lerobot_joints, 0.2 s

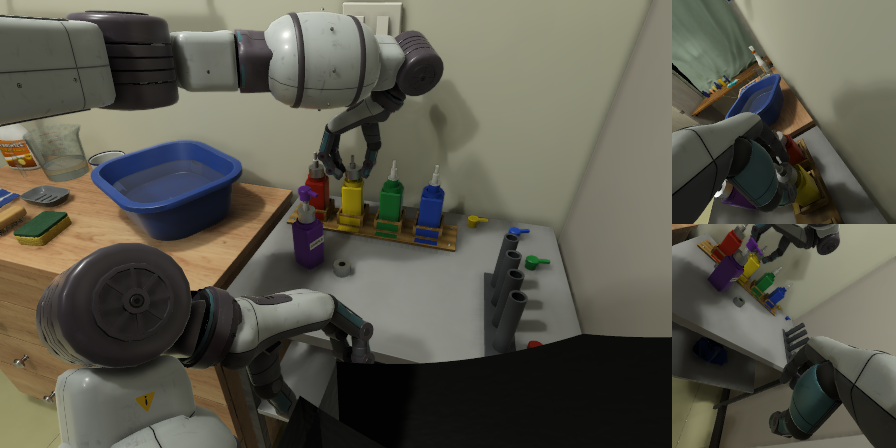R joints 16 -5 -52 138 -67 -115 19, 377 -19 911, 0 -39 -92, 95 -29 12, 50, tips 22 23 154, 30 93 155, 6 93 154. L joints 104 19 -88 66 62 -115 144, 846 159 940, 1 -1 -100, 20 -98 1, 34, tips 21 -30 154, 30 -85 155, 5 -85 155. Torso joints 478. Base. Camera 163 -145 1306, 74 37 -57, 44 -90 -2
{"right_j1.pos": 16.4, "right_j2.pos": -4.6, "right_j3.pos": -52.1, "right_j4.pos": 138.3, "right_j5.pos": -67.3, "right_j6.pos": -115.1, "right_j7.pos": 19.0, "right_grip.pos": 42, "right_thumb_x.pos": 21.5, "right_thumb_y.pos": 23.1, "right_thumb_z.pos": 153.6, "right_index_x.pos": 29.7, "right_index_y.pos": 93.0, "right_index_z.pos": 154.6, "right_middle_x.pos": 5.9, "right_middle_y.pos": 93.3, "right_middle_z.pos": 154.2, "left_j1.pos": 103.5, "left_j2.pos": 19.5, "left_j3.pos": -88.2, "left_j4.pos": 65.7, "left_j5.pos": 61.7, "left_j6.pos": -115.1, "left_j7.pos": 144.2, "left_grip.pos": 29, "left_thumb_x.pos": 21.2, "left_thumb_y.pos": -30.2, "left_thumb_z.pos": 153.5, "left_index_x.pos": 29.7, "left_index_y.pos": -84.9, "left_index_z.pos": 154.5, "left_middle_x.pos": 5.5, "left_middle_y.pos": -85.0, "left_middle_z.pos": 154.8, "t1.pos": 478.2, "forward.pos": 0.0, "left.pos": 0.0, "turn_left.pos": 0.0}

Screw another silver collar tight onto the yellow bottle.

{"right_j1.pos": 16.4, "right_j2.pos": -4.6, "right_j3.pos": -52.1, "right_j4.pos": 138.3, "right_j5.pos": -67.3, "right_j6.pos": -115.1, "right_j7.pos": 19.0, "right_grip.pos": 42, "right_thumb_x.pos": 21.6, "right_thumb_y.pos": 23.1, "right_thumb_z.pos": 153.7, "right_index_x.pos": 29.7, "right_index_y.pos": 92.5, "right_index_z.pos": 154.7, "right_middle_x.pos": 5.9, "right_middle_y.pos": 93.5, "right_middle_z.pos": 154.3, "left_j1.pos": 104.9, "left_j2.pos": 19.7, "left_j3.pos": -90.6, "left_j4.pos": 66.4, "left_j5.pos": 63.1, "left_j6.pos": -113.5, "left_j7.pos": 143.3, "left_grip.pos": 24, "left_thumb_x.pos": 21.7, "left_thumb_y.pos": -30.7, "left_thumb_z.pos": 153.6, "left_index_x.pos": 29.7, "left_index_y.pos": -80.3, "left_index_z.pos": 154.6, "left_middle_x.pos": 6.3, "left_middle_y.pos": -79.7, "left_middle_z.pos": 154.8, "t1.pos": 478.2, "forward.pos": 0.0, "left.pos": 0.0, "turn_left.pos": 0.0}
